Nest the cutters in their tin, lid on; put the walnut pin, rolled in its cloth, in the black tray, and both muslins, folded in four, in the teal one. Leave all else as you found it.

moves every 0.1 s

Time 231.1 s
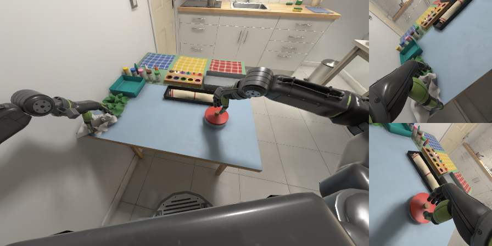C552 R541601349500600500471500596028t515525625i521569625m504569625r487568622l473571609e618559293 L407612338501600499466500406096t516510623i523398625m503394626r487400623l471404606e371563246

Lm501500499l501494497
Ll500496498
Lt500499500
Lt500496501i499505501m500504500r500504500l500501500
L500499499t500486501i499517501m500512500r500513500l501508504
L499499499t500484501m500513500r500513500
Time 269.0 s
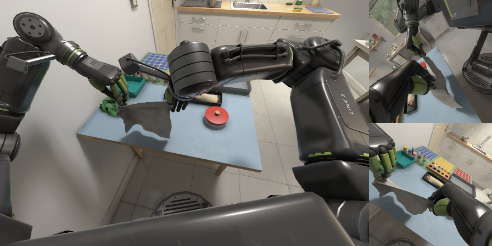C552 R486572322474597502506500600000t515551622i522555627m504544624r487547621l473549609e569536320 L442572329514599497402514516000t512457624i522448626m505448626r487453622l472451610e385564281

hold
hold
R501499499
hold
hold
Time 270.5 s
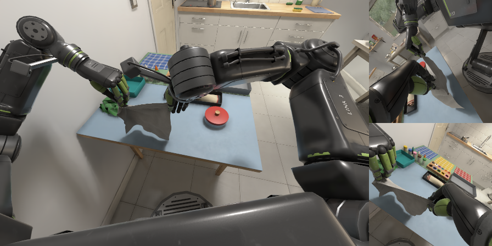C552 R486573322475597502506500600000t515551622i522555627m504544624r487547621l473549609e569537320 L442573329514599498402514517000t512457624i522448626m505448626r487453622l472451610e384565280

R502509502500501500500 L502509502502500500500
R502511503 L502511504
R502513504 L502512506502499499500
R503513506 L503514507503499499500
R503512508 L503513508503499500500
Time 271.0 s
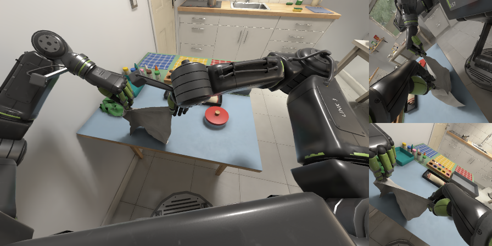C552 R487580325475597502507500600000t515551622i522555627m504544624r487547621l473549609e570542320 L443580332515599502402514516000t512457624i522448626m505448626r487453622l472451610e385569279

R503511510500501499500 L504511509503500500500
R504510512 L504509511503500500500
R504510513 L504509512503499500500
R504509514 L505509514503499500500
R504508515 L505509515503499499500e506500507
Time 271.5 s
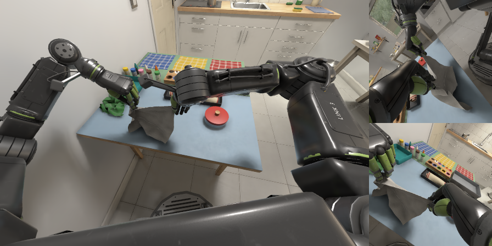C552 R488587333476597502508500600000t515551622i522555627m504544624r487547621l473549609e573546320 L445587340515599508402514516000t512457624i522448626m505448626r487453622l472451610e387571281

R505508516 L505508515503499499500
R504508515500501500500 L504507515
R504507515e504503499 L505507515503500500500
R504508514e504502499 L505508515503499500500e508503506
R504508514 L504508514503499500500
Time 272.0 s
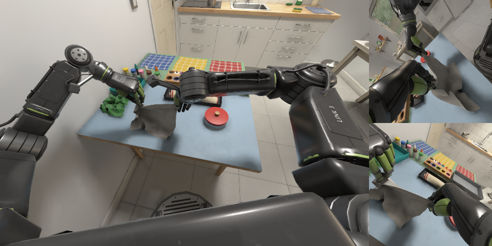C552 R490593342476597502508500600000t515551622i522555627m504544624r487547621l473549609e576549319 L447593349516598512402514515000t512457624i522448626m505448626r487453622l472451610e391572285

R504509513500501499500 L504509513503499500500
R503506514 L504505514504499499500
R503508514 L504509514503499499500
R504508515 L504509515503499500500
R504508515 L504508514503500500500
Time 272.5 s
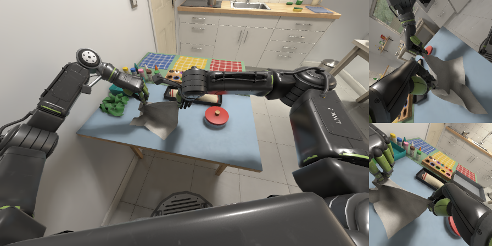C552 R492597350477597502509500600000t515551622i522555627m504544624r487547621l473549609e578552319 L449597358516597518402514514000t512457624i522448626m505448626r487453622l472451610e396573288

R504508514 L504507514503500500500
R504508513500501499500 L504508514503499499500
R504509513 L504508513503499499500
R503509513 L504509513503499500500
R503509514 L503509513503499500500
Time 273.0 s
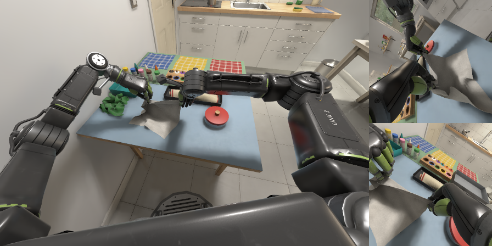C552 R494602358478598502510500600000t515551622i522556627m504544624r487547621l473549609e578555318 L451602366517596523402514513000t512457624i522448626m505448626r487453622l472451610e401574292

R503509514e500502500 L504509513503499500500
R503509513 L504509513503499500500
R503509513501501500500 L504510513503499499500
R503510513 L503510513503499499500
R503510512 L503510513503499500500
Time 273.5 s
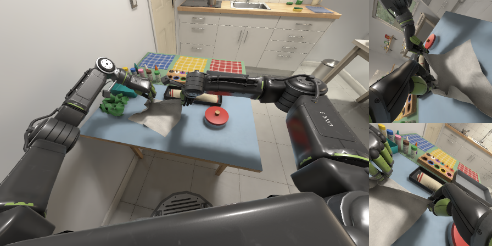C552 R499609366478598502510500599000t515551622i522556627m504544624r487547621l473549609e582559319 L457609373517595528402514512000t512457624i522448626m505448626r487453622l472451610e411577295

R503510512500500499500 L503510512503499500500
R503511512 L504511511503500500500
R503512511 L503512511503499500500
R503512510500501500500 L503512511503499499500
R502510509 L502511509503499499500
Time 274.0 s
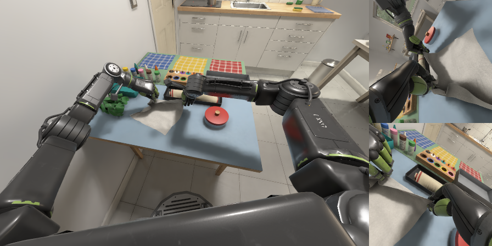C552 R501616372479598502510500599000t515551622i522556627m504544624r487547621l473549609e580562319 L458616380517593532402514512000t512457624i522448626m505448626r487453622l472451610e418578298

R502509507 L502509507503499500500
R501508505 L502507505502500500500
R501506504 L501506503502500500500
R501504502 L501504502
R501502501501501499500 L501502501
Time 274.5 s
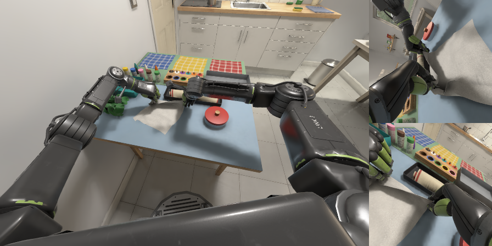C552 R502621376479598502511500599000t515551622i522556627m504544624r487547621l473549609e579565319 L459621384517592536402514512000t512457624i522448626m505448626r487453622l472451610e422578299

R500500500
R500499499500500500500
R500499499 L500499498
hold
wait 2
R499498499 L499498498
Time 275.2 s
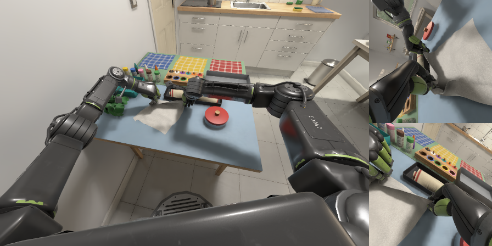C552 R502621376479598502511500599000t515551622i522556627m504544624r487547621l473549609e579565319 L459621384517592536402514512000t512457624i522448626m505448626r487453622l472451610e422578299

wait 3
R500499499
Lt506472485i497517492m500506496r499494501l498494501
Lt504500497i499496499m499490499r499485501l498485501
Lt502522500i499479500m499477500r499476500l500473500
Lt503529501i497474500m499480499r500475500l501479499
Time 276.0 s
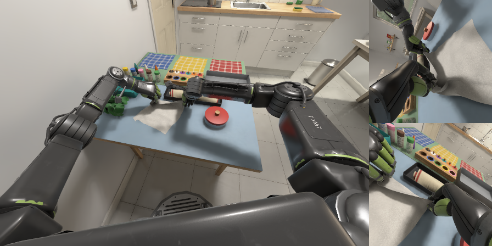C552 R501621376479598502511500599000t515551622i522556627m504544624r487547621l473549609e579565319 L459621384517592536402514512000t513456622i525447626m504442625r487443622l470441611e422578299

Lt501527502i498478499m500484500r501485499
Lt500512501i498490500m500494500r501492499l501494499
Lt500502500i498497500m500498500
Ll501497500
Li500501500
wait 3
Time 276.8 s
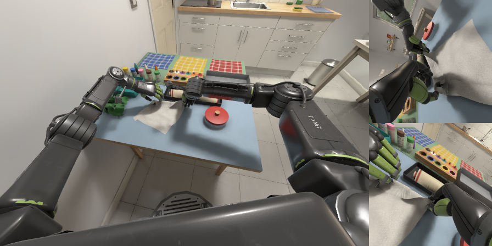C552 R501621376479598502511500599000t515551622i522556627m504544624r487547621l473549609e579565319 L459621384517592536402514512046t515483624i521423626m504423625r487422621l473421609e422578299

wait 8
L499497498499499500500
L499496497
L498493497498498500500
L497490496496497500500
L495487495495495500500
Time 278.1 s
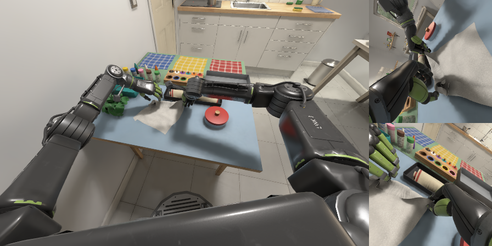C552 R501621376479598502511500599000t515551622i522556627m504544624r487547621l473549609e579565319 L458619383516593533401514508046t515483624i521423626m504423625r487422621l473421609e420577299

L494485494495494500500
L493482494493494500500
L493479493492493500500e492488501
Re498498501 L493480494493493500500
L493483494494494500500
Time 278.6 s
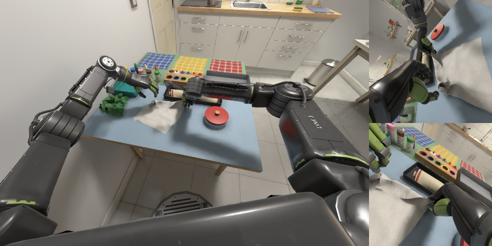C552 R501621376479598502511500599000t515551622i522556627m504544624r487547621l473549609e579564319 L454611380513596524401515495046t515483624i521423626m504423625r487422621l473421609e415573298

L495487495494495500500
L496489496495496500500
L498491497497497500500
L498494497
L499497498499500500500
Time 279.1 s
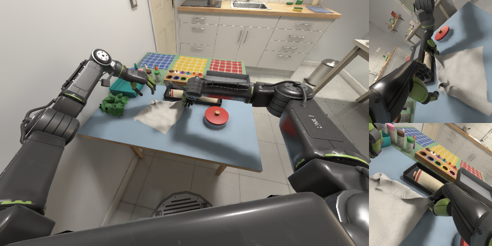C552 R501621376479598502511500599000t515551622i522556627m504544624r487547621l473549609e579564319 L452605378512598516402514486046t515483624i521423626m504423625r487422621l473421609e413571297

hold
L501499498500500500500
hold
hold
R500497499 L499498499500499500500
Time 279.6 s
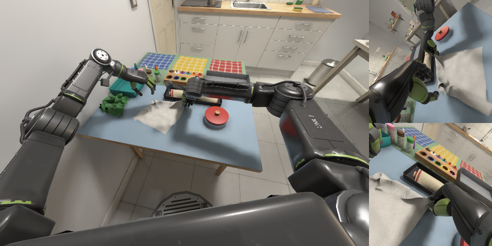C552 R501621376480598502511500599000t515551622i522556627m504544624r487547621l473549609e579564319 L452604378512598516402514486046t515483624i521423626m504423625r487422621l473421609e413571298

R499495498501500500500 L499498499499498499500
R499492497 L498497498498497498500
R499489497502500500500 L497496497497496497500
R498486497502500500500 L496495496496495497500
R497484496503500500500 L495494496495494496500
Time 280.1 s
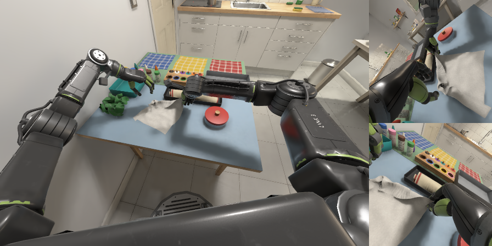C552 R501617375479598504511498599000t515551622i522556627m504544624r487547621l473549609e579563319 L451603378514598513403517480046t515483624i521423626m504423625r487422621l473421609e412571297

R496481494503500500500 L494493496494492495500
R496479493503500500500e500490501 L493493495494491494500
R496477494504500500500e500488501 L493493495493491494500
R497477494504500500500e499490501 L494493495493491494500
R497477493504500500500e498491501 L495493494493491494500
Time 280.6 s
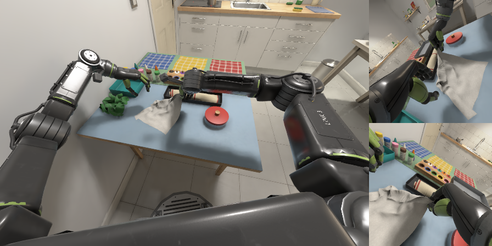C552 R494604372479597512511491599000t515551622i522555627m504544624r487547621l473549609e575556319 L443598375524597503411524461046t515483624i521423626m504423625r487422621l473421609e403570294

R497478493504500500500e498490501 L494494494493490494500
R496478493504500500500 L495494494494490494500
R497479492503500500500 L495494494494491494500
R497478492504500500500 L496493494493491493500
R497478492504500500500 L496494493493491493500
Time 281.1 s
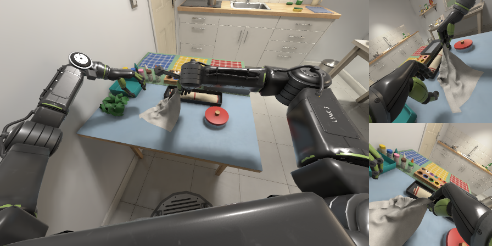C552 R492593369479596518511484598000t515551622i522555627m504544624r487547621l473549609e575551319 L440596373535594497421528445046t515483624i521423626m504423625r487422621l473421609e398573290

R497478492504500500500 L497495493493491494500
R497478492504500500500 L497495493493491494500
R497478492503500500500e497487500 L497494493493491494500
R497478491503500500500 L497495492493491494500
R497478492504500500500 L498496492493491494500e489502489
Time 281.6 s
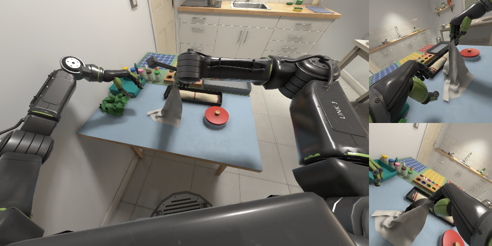C552 R490580365480595525511477597000t515551622i522555627m504544624r487547621l473549609e574544319 L439593369548587492438528427046t515483624i521423626m504423625r487422621l473421609e392576284

R498478492504500500500 L499495492493491494500
R498478493504500500500 L499496492493491494500
R498478493504500500500 L499496492494490494500
R498478493504500500500 L499495492494490494500
R499477493504500500500 L499496491493491494500
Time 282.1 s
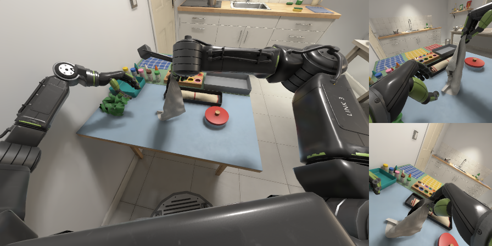C552 R489568362480592532511469595000t514551622i522555627m504544624r487547621l473549609e572539319 L438591365560580492456524414046t515483624i521423626m504423625r487422621l473421609e386578277

R499478494504500500500 L499496491493491494500
R499478494504500500500e498487498 L500497491493491494500
R499478494504499500500e498485497 L500496491493491494500
R499477494504500500500e498488498 L500496491493491494500
R499477494504500500500 L501496490493491494500
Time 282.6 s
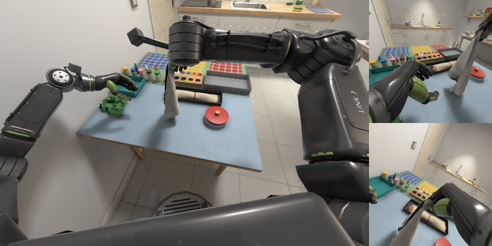C552 R488556359480590539511462592000t514551622i522555627m504544624r487547621l473549609e571532318 L438589360570571493474516405046t515483624i521423626m504423625r487422621l473421609e381579270

R499478495504500500500 L501497490493491494500
R499477495504500500500 L501497490493491494500
R499477495504500500500 L502497490493491494500
R500480495503500501500 L502497491494492495500
R501482496503500501500 L502498492495493496500
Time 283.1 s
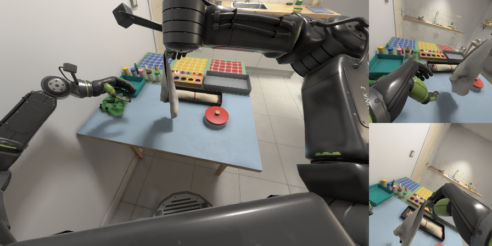C552 R486545357480587545510456589000t514551622i522555627m504544624r487547621l473549609e570527317 L438587356579562497492506400046t515483624i521423626m504423625r487422621l473421609e377578263

R501486497503500500500 L503498493496494496500
R501489498e499492497 L502498494497495497500
R501491498501500500500 L502498496498497498500
R501494498 L501499497498499499500
L501499498
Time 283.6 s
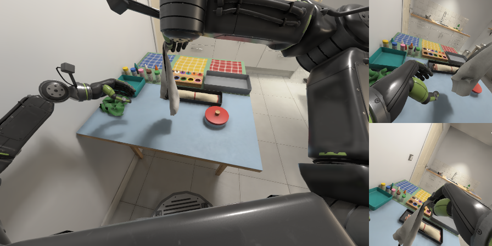C552 R486539356480586548510453588000t514551622i522555627m504544624r487547621l473549609e569524316 L439587353582557500500500400046t515483624i521423626m504423625r487422621l473421609e375577259

L501499499500500500500
R501499499
hold
hold
hold
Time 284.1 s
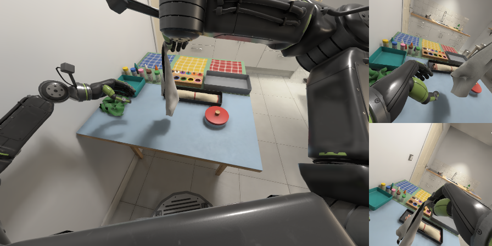C552 R486539356480586548510454588000t514551622i522555627m504544624r487547621l473549609e569524316 L439587353582557500500500400046t515483624i521423626m504423625r487422621l473421609e374577259

R502499499
R503499499 L502499500
hold
hold
hold
